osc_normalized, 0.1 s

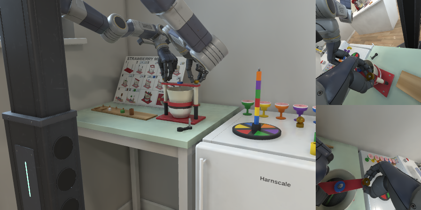R 570 -129 1039, 1 0 -100, 82 -58 1, 19, tips 14 29 124, 24 63 126, 5 63 125, -10 42 56, -22 42 51. L 574 28 1038, 0 -1 -100, 58 81 -1, 19, tips 15 -30 124, 23 -64 125, 6 -64 124, -10 -43 56, -22 -42 51. Base. Camera -564 -654 1218, 82 53 -23, 53 -85 -3

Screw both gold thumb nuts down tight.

[0.000, -0.001, -0.005, -0.011, 0.004, 0.024, 0.93, -0.011, -0.031, 0.013, 0.002, 0.015, 0.006, 0.000, 0.015, 0.010, 0.000, 0.000, 0.000, 0.000, 0.000, 0.000, 0.000, 0.000, 0.000, -0.004, -0.001, 0.027, 0.91, 0.006, 0.029, 0.012, -0.001, -0.016, 0.004, -0.001, -0.008, 0.008, 0.000, 0.000, 0.000, 0.000, 0.000, 0.000, 0.000, 0.000, 0.000]
